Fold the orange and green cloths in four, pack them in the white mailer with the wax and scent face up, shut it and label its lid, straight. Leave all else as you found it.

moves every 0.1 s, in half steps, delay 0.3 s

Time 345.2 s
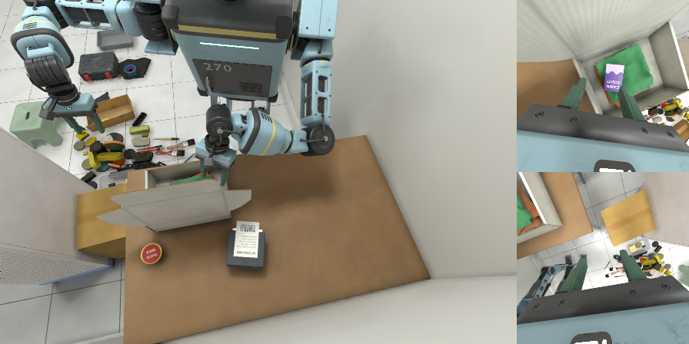C565 R370674368502598480400500491060e340626450 L477681331483591463409500542058e561659355

L611478526502518498500
L568488515502512498500
L526496505
hold
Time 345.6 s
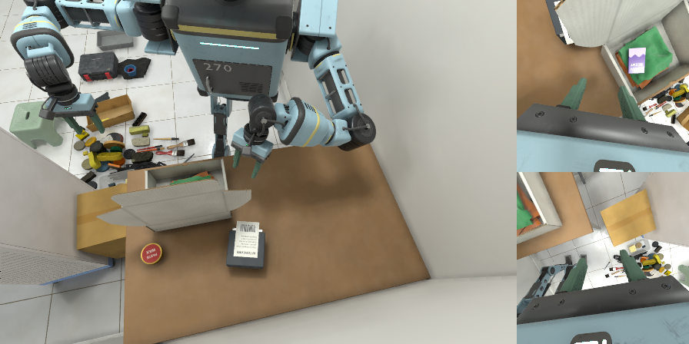C565 R370674368502598480400500491060e340626450 L505674337477591466417500555058e589653363

hold
hold
hold
R491524482486484497540
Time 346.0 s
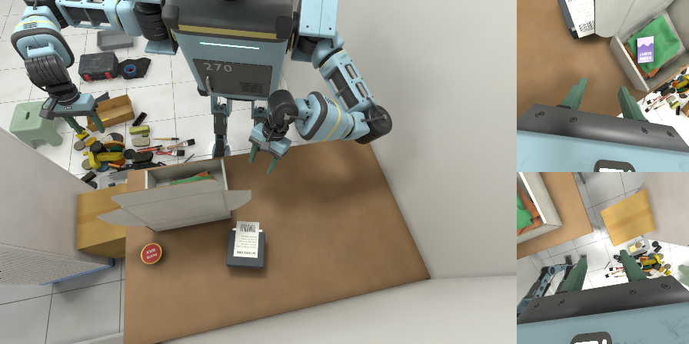C565 R370674368502598480400500491060e340626450 L508674338477591467418500557058e592652365

R485548464473468493500
R479558459465462491500
R483552462467464492500
R489532475478478496500
